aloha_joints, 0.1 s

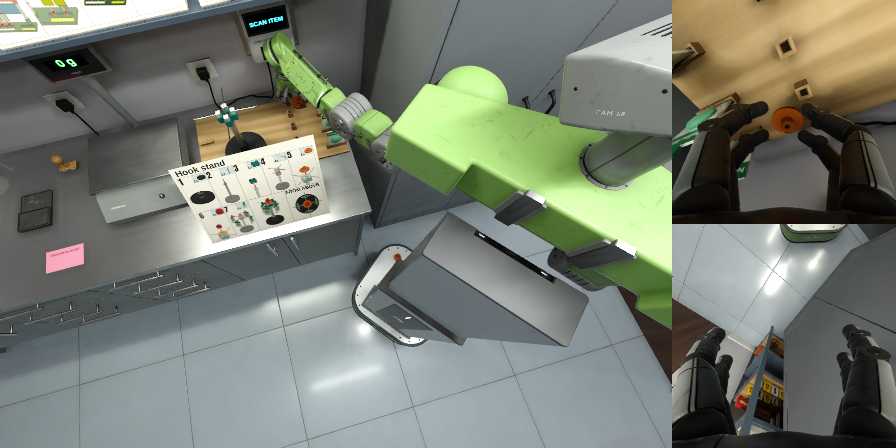R joints 2 8 74 25 129 136 38, 579 -210 142, 0 0 -100, 0 100 0, 126, tips 18 -74 147, 18 74 147, -18 74 147, -18 -74 147. L joints 79 36 28 35 46 -117 -104, 229 771 80, 13 4 -99, -41 91 -2, 35, tips 18 26 147, 18 -26 147, -18 -26 146, -18 25 146. Torso joints 821. Base. Camera -322 165 1032, 24 20 -95, 58 -81 -2
[1.371, 0.628, 0.484, 0.616, 0.803, -2.035, -1.821, 0.28, 0.018, 0.026, 0.147, 0.018, -0.026, 0.147, -0.018, -0.026, 0.146, -0.018, 0.025, 0.146, 0.030, 0.136, 1.291, 0.433, 2.258, 2.365, 0.656, 1.00, 0.018, -0.074, 0.147, 0.018, 0.074, 0.147, -0.018, 0.074, 0.147, -0.018, -0.074, 0.147, 0.821, 0.000, 0.000, 0.000]

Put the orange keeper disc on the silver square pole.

[1.362, 0.716, 0.372, 0.588, 0.758, -1.929, -1.990, 0.28, 0.018, 0.026, 0.147, 0.018, -0.025, 0.147, -0.018, -0.026, 0.146, -0.018, 0.025, 0.146, 0.032, 0.134, 1.292, 0.434, 2.258, 2.366, 0.654, 1.00, 0.018, -0.074, 0.147, 0.018, 0.074, 0.147, -0.018, 0.074, 0.147, -0.018, -0.074, 0.147, 0.821, 0.000, 0.000, 0.000]
